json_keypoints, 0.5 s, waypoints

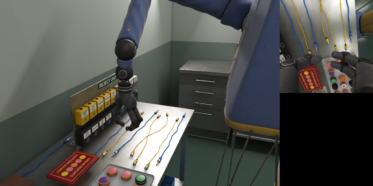R 594 77 164, 0 2 -100, -96 29 1, 24, tips 0 -24 159, 15 23 160, -15 23 160. Base. Camera 150 938 689, 37 -86 -35, -92 -39 -2
{"arm": {"points": [594.0, 74.2, 284.4, 614.9, 70.3, 164.2, 572.6, 83.1, 164.6], "thumb": [0.0, -24.0, 158.6], "index": [15.2, 22.7, 159.7], "middle": [-15.2, 22.7, 159.7]}, "base": [0.0, 0.0, 0.000]}

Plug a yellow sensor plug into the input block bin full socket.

{"arm": {"points": [583.6, 25.0, 156.1, 603.8, 32.3, 36.0, 560.2, 24.8, 36.4], "thumb": [0.0, -23.9, 158.6], "index": [15.2, 22.9, 159.7], "middle": [-15.2, 22.9, 159.7]}, "base": [0.0, -0.2, 0.000]}
